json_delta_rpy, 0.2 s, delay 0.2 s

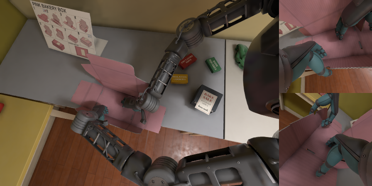R 492 201 799, -4 0 -100, 100 -4 -4, 96, tips 15 -13 123, 21 106 124, 4 106 125, -13 107 121. L 623 301 828, -11 28 -95, -34 89 30, 58, tips 15 -10 125, 21 -83 126, 4 -83 126, -12 -85 122. Base. Camera 349 318 1545, 17 -28 -95, -95 -29 -9

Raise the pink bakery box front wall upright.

{"left": {"position": {"x": -0.3, "y": -9.3, "z": -11.0}, "grip": 0.61}}
